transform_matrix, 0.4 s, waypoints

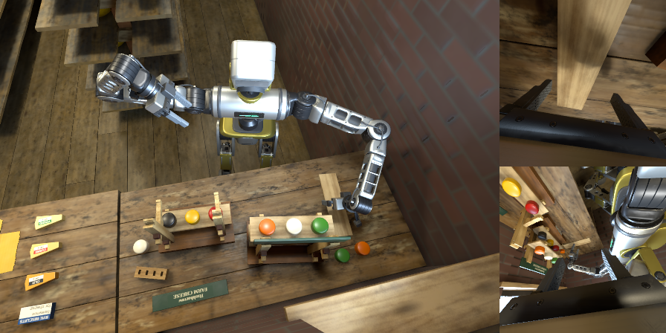R 225 -207 482, 2 60 -80, -100 0 -3, 69. L 365 415 67, -36 -5 -93, 13 -99 1, 110. Base. Camera 713 -15 1119, -43 3 -90, -2 100 4
right matrix: 0.023 -0.999 0.022 0.225 -0.797 -0.004 0.604 -0.207 -0.604 -0.032 -0.796 0.482; gripper: 0.069
left matrix: 0.923 0.132 -0.361 0.365 0.121 -0.991 -0.054 0.415 -0.365 0.006 -0.931 0.067; gripper: 0.110
base: 0.000 0.000 0.000

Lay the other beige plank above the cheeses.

right matrix: 0.023 -0.999 0.022 0.225 -0.797 -0.005 0.604 -0.207 -0.604 -0.032 -0.796 0.482
left matrix: 0.923 0.127 -0.364 0.376 0.119 -0.992 -0.046 0.433 -0.367 -0.001 -0.930 0.055
